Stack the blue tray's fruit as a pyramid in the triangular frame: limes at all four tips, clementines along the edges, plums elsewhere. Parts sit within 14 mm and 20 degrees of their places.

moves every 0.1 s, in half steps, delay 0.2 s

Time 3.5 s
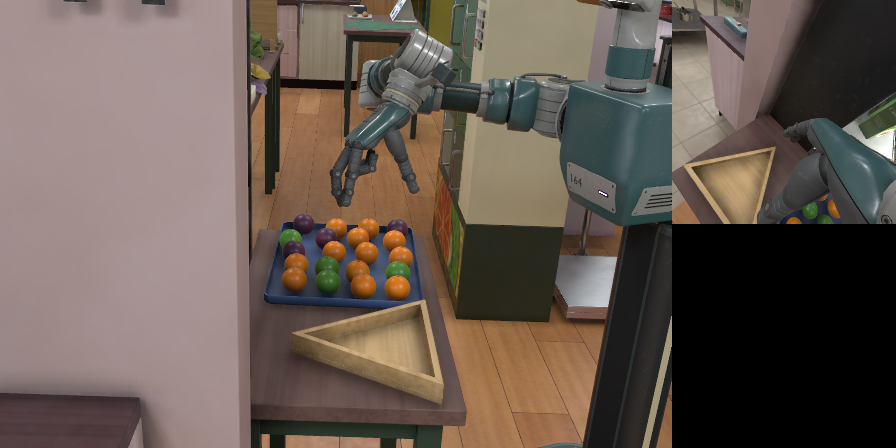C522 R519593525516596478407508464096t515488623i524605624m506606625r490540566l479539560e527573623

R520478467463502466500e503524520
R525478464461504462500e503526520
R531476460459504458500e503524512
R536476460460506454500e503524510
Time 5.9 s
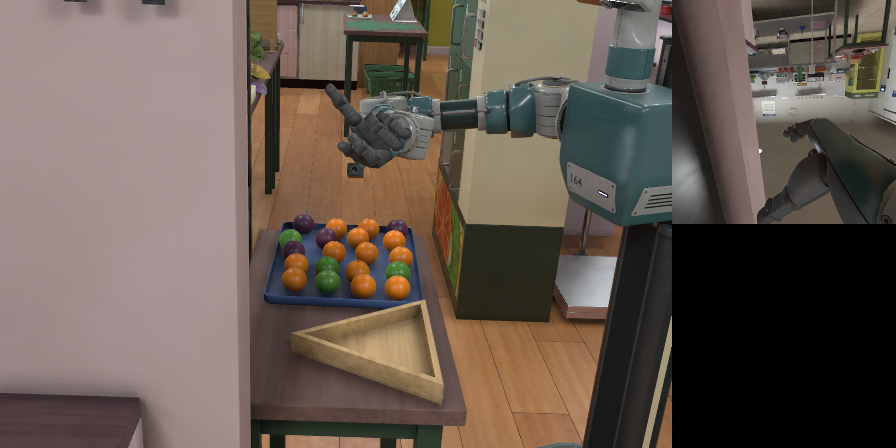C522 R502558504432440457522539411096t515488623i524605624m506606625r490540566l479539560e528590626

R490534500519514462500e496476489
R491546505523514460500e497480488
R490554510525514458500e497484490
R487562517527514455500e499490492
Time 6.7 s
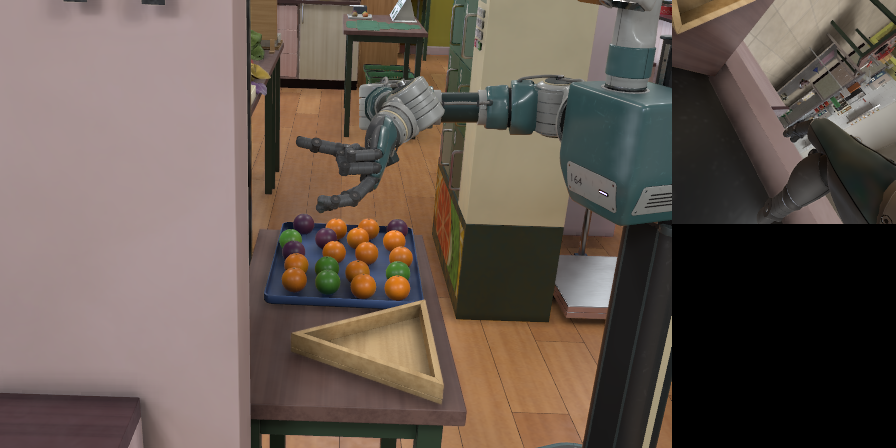C522 R494582509406506468531551420096t515488623i524605624m506606625r490540566l479539560e526582621

R498582554526518444500e502516501
R504578556526518444500e502518504
R513572558523516444500e502518507
R519564557522514446500e502518507
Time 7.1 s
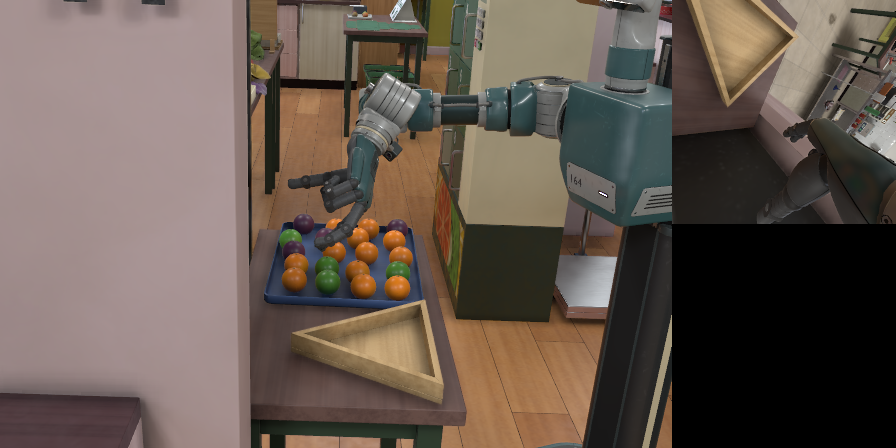C522 R492602521414549485542551425096t515488623i524605624m506606625r490540566l479539560e527584622

R522554553519512449500e504522508
R526542548517510452500
R529536545514506455500
R528528539512504459500
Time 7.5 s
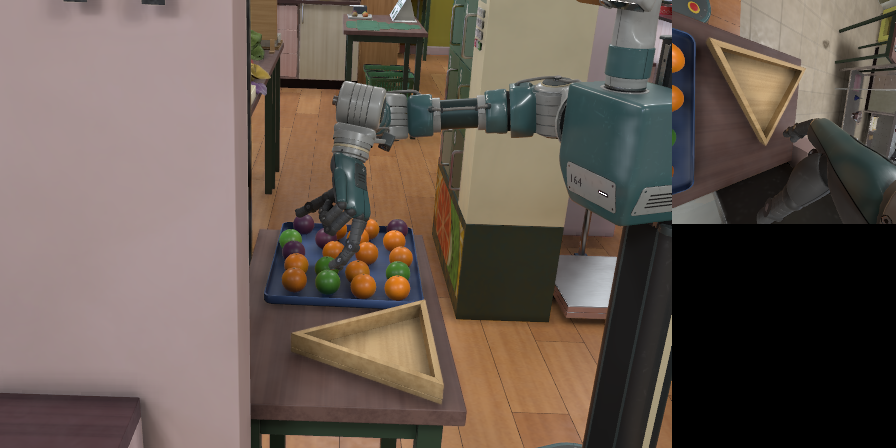C522 R497617534440580502554543428096t515488623i524605624m506606625r490540566l479539560e527588624

R526520535511504463500
R525514530510504467500
R523510526506502472500
R518506522506500476500
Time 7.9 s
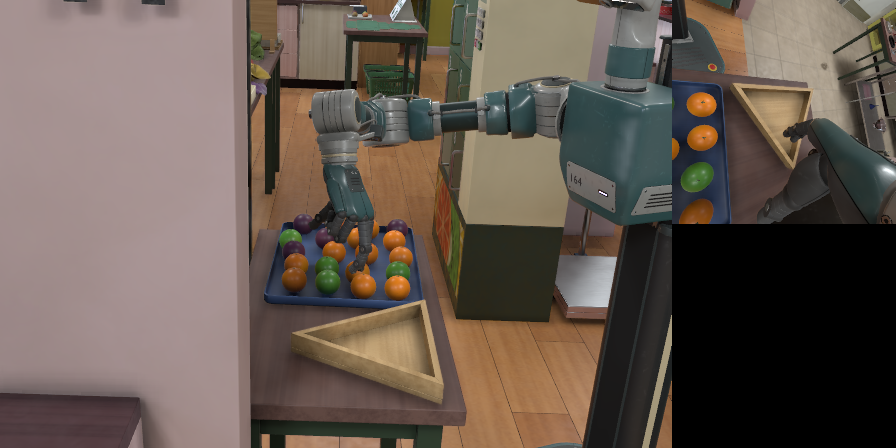C522 R504623543466594511563531429096t515488623i524605624m506606625r490540566l479539560e528591625

R515502517505500481500
R513502510503500487500
R511500506502500491500
R506500505
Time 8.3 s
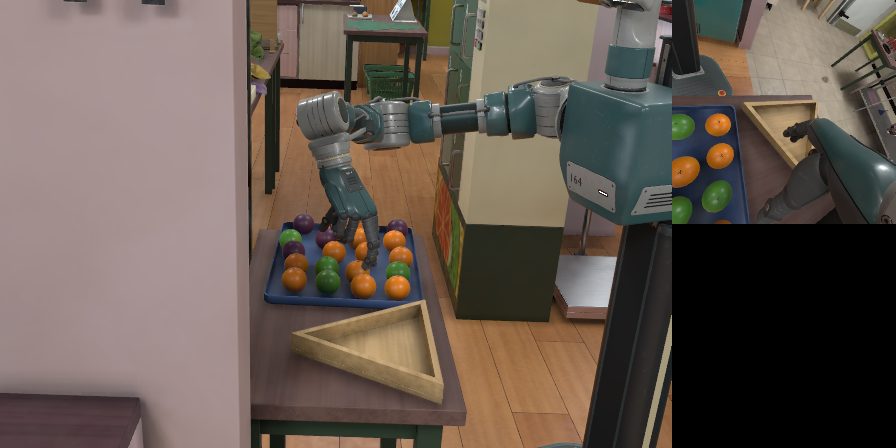C522 R508625547482597514568522430096t515488623i524605624m506606625r490540566l479539560e528593626

R504500501501500498500
hold
hold
R501498498
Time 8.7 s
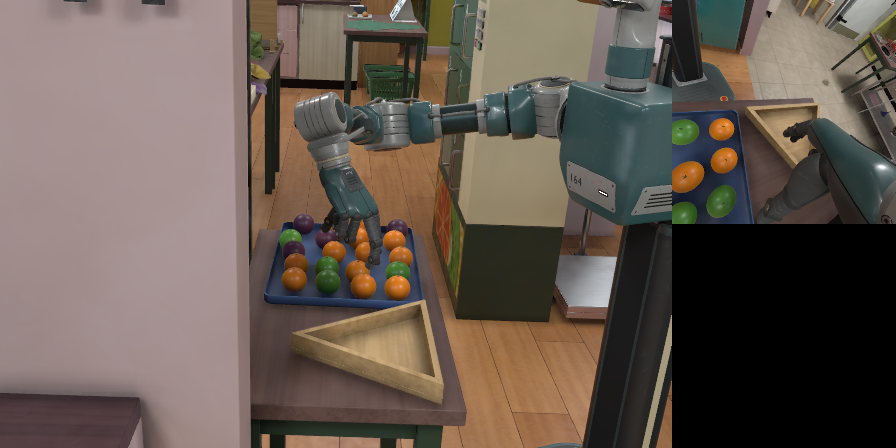C522 R509625548486598515569521430096t515488623i524605624m506606625r490540566l479539560e529594627

R502500501t500504501i500493501m500496500
R499506507t500509501i500488501m500491500
R496514515t500511501i500486501m500488500
R493518522t500513500i500488500m500488500
R491522528t500512500i500489500m500488500
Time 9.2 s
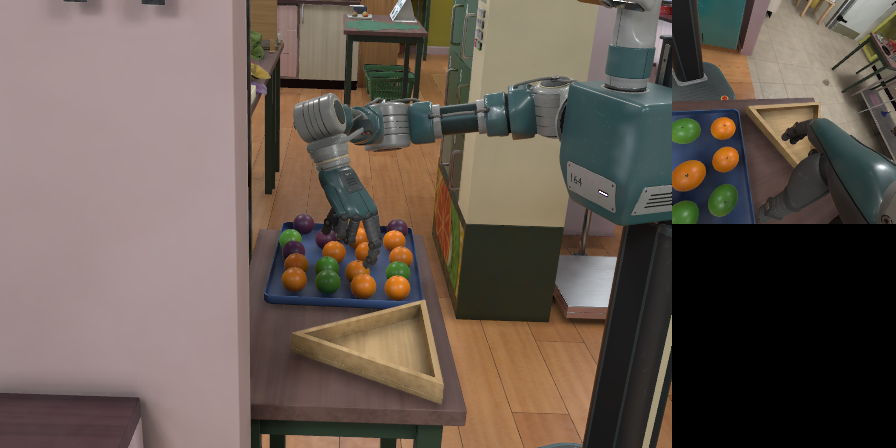C522 R509625549485598515569521430093t515492624i524598625m506602625r490540566l479539560e529594627

R487530536t500511500i500496500m500489500
R487536540i500496500m500495500
R487536540t500502500i500499500m501500500
R489532534t500508500i500495500m500497500r500500499l500500499
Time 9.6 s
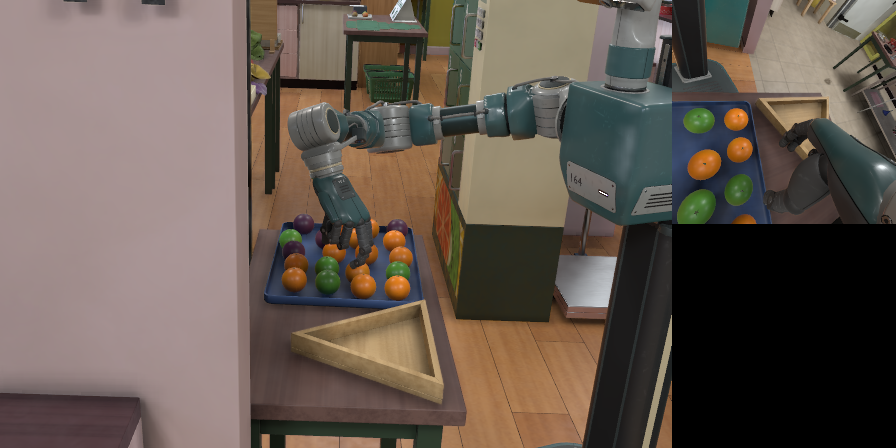C522 R506631555486598515569521430064t515507624i524585626m506587625r490540566l479539560e530596632

R492526524t499500500i500500499m500499500
R495520516t500507500i500497500m500495500l500500499
R499516512t500497500i500501500m500499500l500500501
R499512507t500498500r500500501l500500501
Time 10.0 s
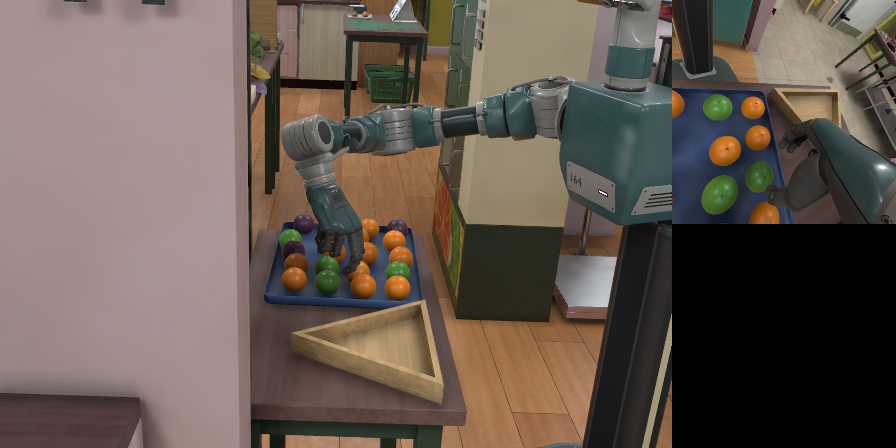C522 R503639563485598515569521430055t515513624i524582625m506584625r490540566l479539559e533599638

R501506506
R500504503i500501500
hold
R503500500
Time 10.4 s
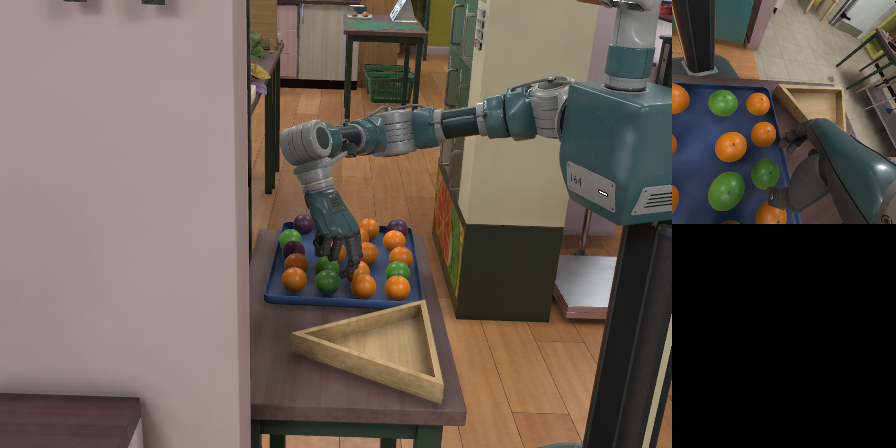C522 R502641565485598515569521430056t515511624i524582625m506582625r490540566l479539560e533600639

R503498500
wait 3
R504498498
hold
hold
R499524504t500501500i500499500m500499500
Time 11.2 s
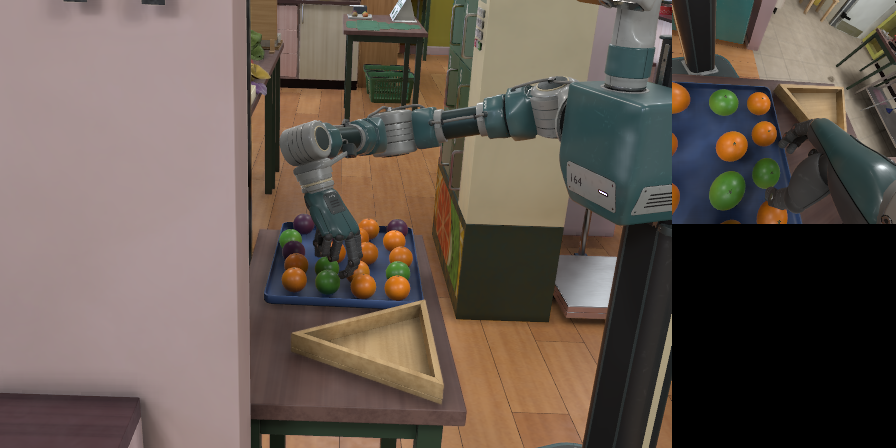C522 R502641565485598515569521430056t515511624i524583625m506583625r490540566l479539560e533600639

R495548506t500505500i500495500m500495500
R495546506
R500528503t500505500i500495500m500495500
R502512501t500504500i500495500m500495500
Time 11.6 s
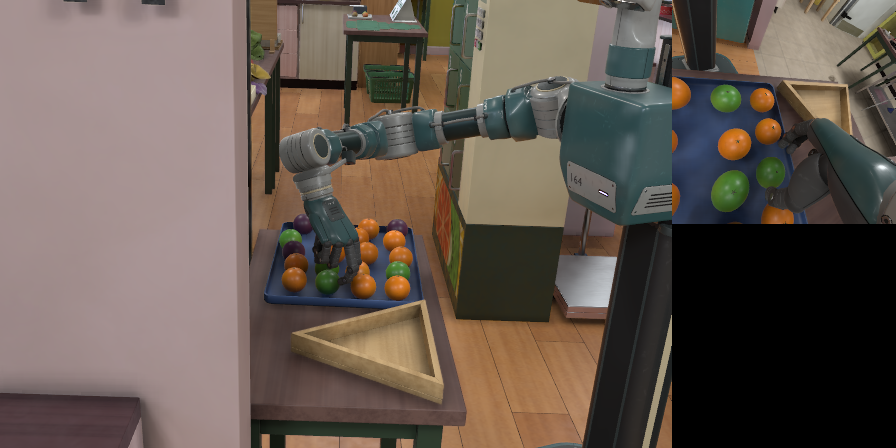C522 R501646566486598515568521430054t515512624i524581625m506581625r490540566l479539560e534603640

Rt500504500i500495500m500495500
Rt500504500i500495500m500495500
Rt500499500i500495500m500499500
Rt500501500i500499500m500499500
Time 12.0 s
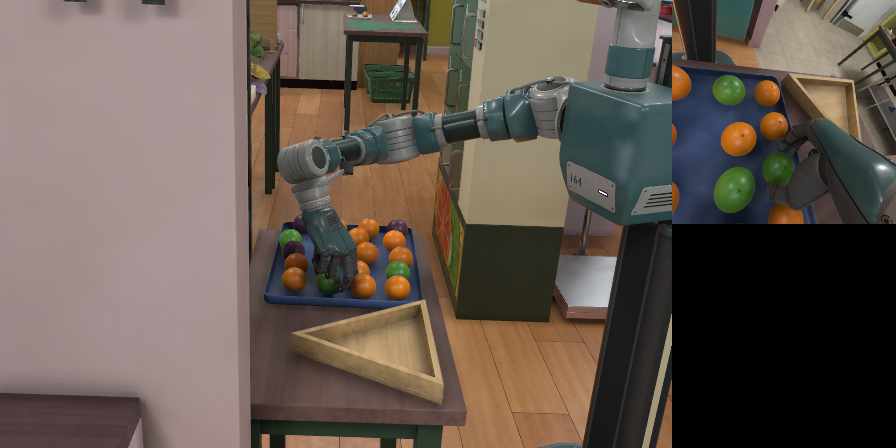C522 R501650567485598515569521430043t515517624i524575625m506575625r490540566l479539560e535604640

Rt500506499i500499499m500497499r500500499l500500499
R503492500t501512498i500497499m500495498r500500497l501500497
R502484497
R502466491500498500500t501511498i499495499m500494498r500500497
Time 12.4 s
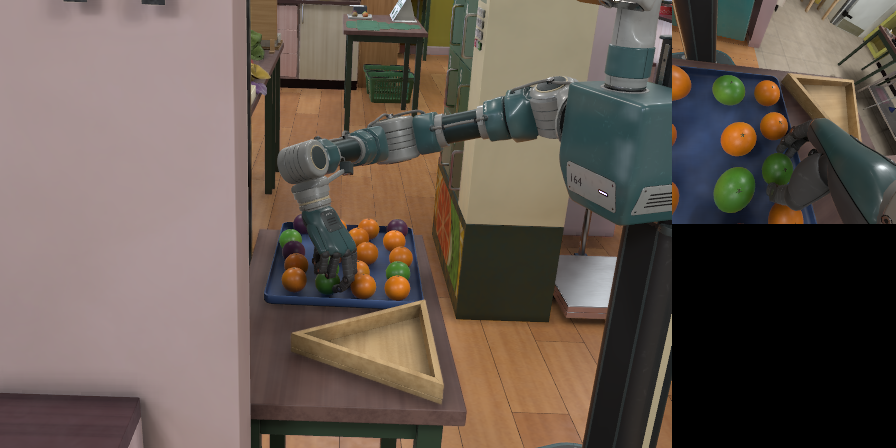C522 R501650567485598515569521430041t515517625i524573625m506573626r490540566l478539560e535604640

R503452482500496500500m500494499r500500497l501500497
R505444454500492500500i499494499r500500497
R508448421500488500500t500511498r500500497
R507464399500488500500m500494498r500500497l500500498
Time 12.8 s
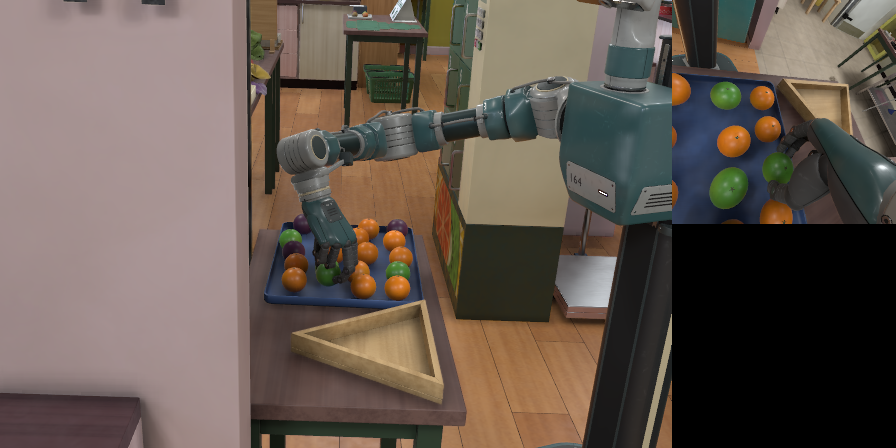C522 R501645566485598515569521431038t515519624i524572625m506573625r490540563l479539557e534602638

R509482393500488500500l500500498e482484403
R509492393499488502500e487482402
R509494393499488502500r500501498l500501498
R509500393500488500500
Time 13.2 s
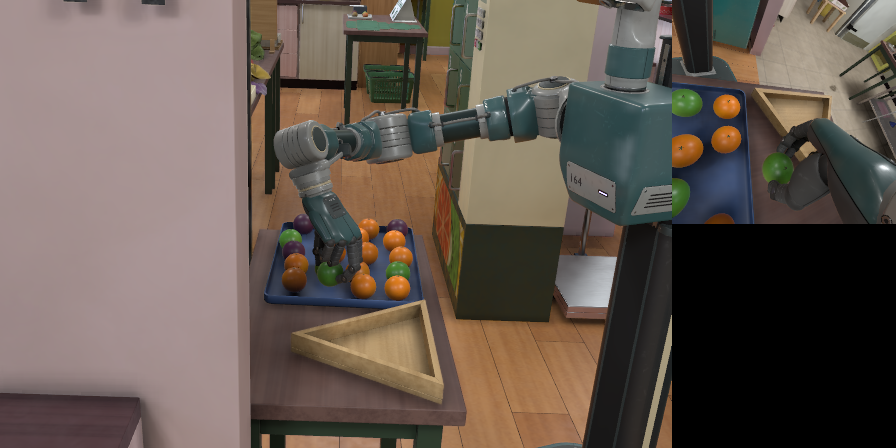C522 R502636545485598513576520438037t515520624i524572625m506572625r490540559l479539554e529598620

R511508397500488500500
R510522422500490503500t501511498r499501499l500501499
R505532451500494503500
R503524480499496502500
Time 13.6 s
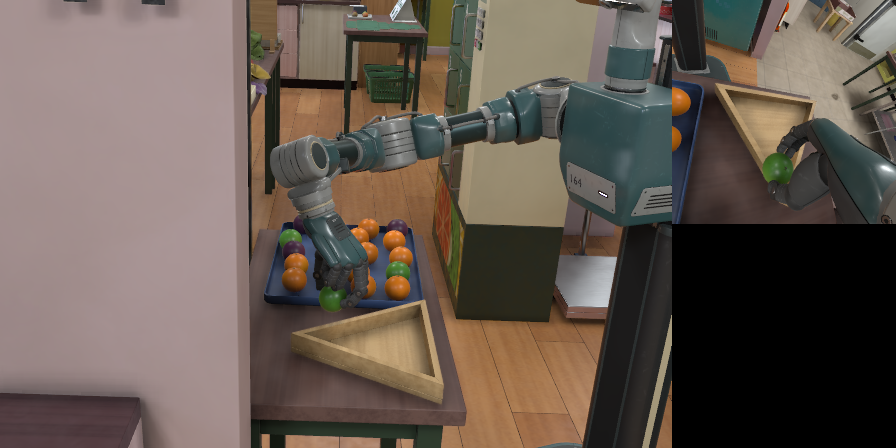C522 R504637522484598512581520445037t515520624i524572625m506572625r491540557l479540552e529595596

Rr500502499l500501500
hold
hold
R503520500
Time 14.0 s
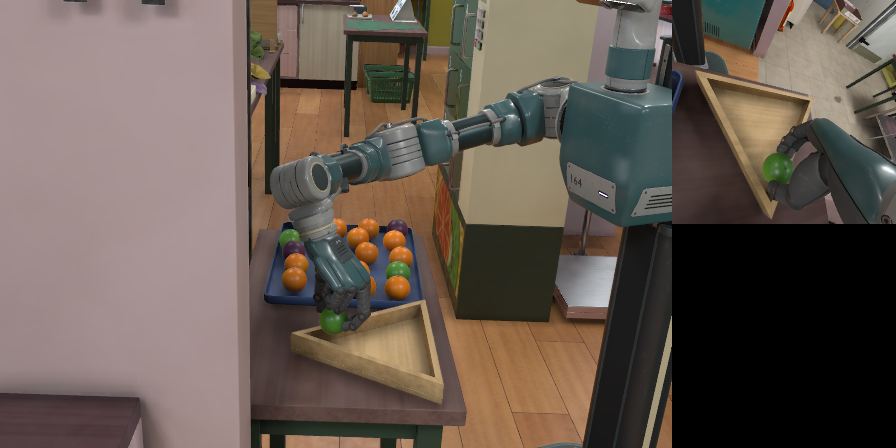C522 R504641515483598511583521448037t515520624i524572625m506572625r490541556l478541551e531596589

R503542500
R503538500
R503518500
R504506501
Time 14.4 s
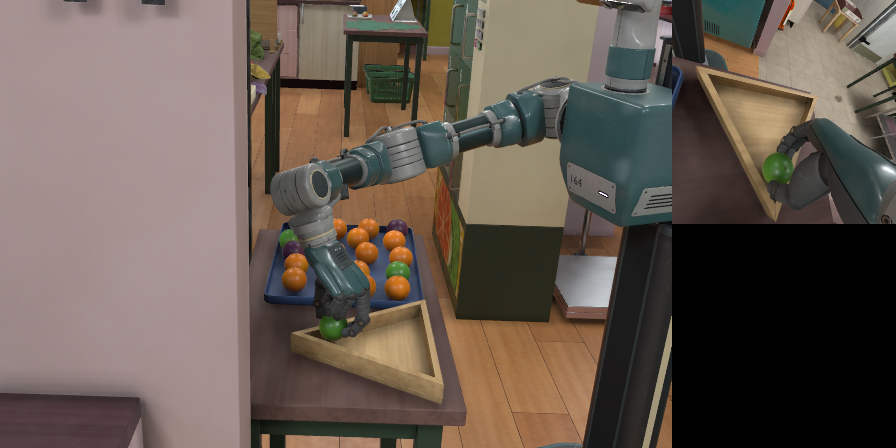C522 R504646516482598511583521448037t515520624i524572625m506572625r490543556l478542551e532598589

hold
hold
hold
Rt501506499i500497499m500497499
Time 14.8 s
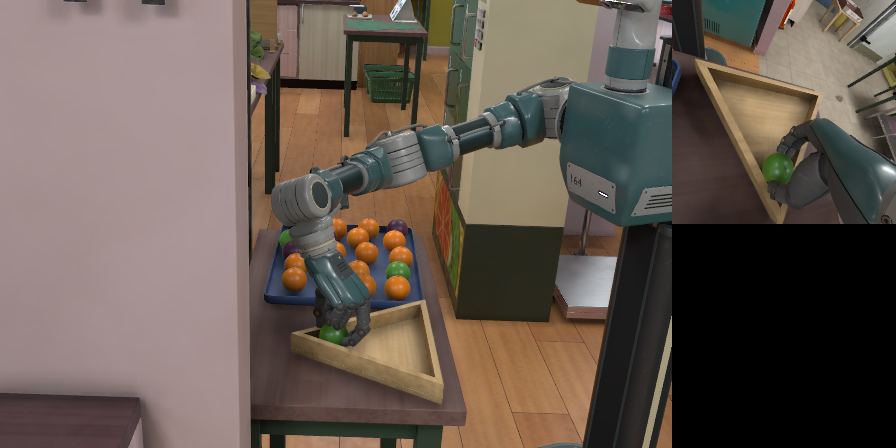C522 R504649516482598511583521448037t515520624i524572625m506572625r490543556l478542551e532600589

Rt500499500i500499500m500499500
R503500500i500501500m500501500
Rt500499500i500502500m500502500
Rt500499500i500503500m500503500
Rt500498500i500503500m500503500
